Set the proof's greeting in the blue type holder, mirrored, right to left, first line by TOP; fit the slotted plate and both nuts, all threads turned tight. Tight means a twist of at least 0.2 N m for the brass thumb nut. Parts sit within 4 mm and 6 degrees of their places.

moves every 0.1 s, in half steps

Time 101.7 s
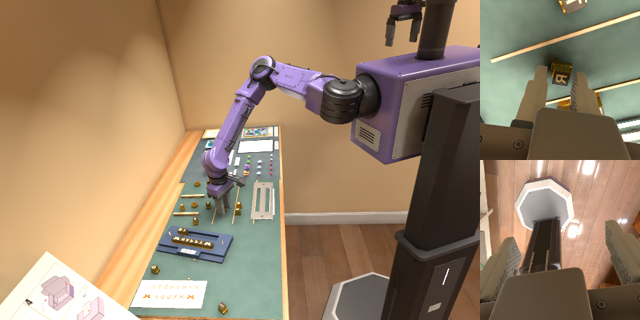C530 R644559535500600500597500526094e718526503 L464674458500600500558500582028e514560491

hold
hold
hold
L500494500
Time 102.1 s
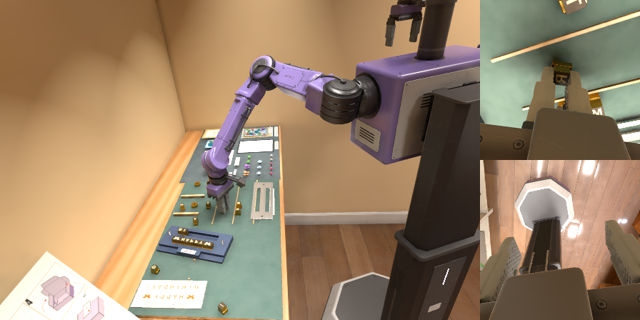C530 R644559535500600500597500526094e718526503 L464674458500600500558500582015e514560491

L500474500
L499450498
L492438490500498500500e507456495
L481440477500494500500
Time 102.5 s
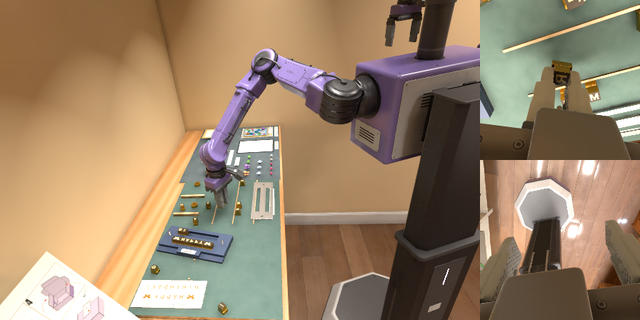C530 R644559536500600500597500526094e718526503 L463665457500600500557500582015e515555491

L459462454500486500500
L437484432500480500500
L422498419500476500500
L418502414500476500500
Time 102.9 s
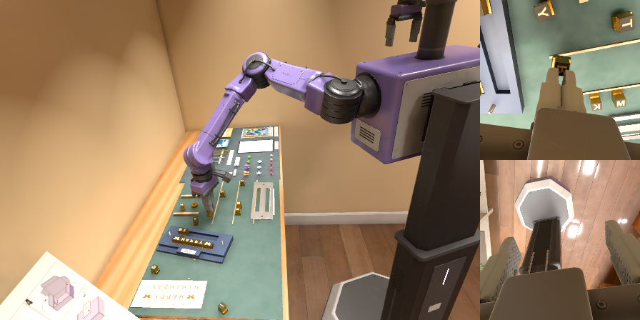C530 R644559535500600500597500526094e719526503 L451662445501600500546500589000e507556485

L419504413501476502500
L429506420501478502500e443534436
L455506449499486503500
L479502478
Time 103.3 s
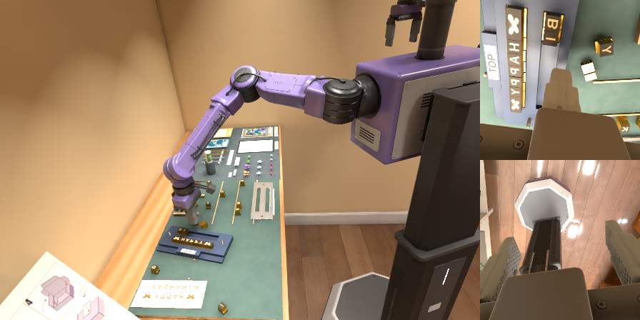C530 R644559535500600500597500526094e719526503 L439663432501600500535500594000e497563474

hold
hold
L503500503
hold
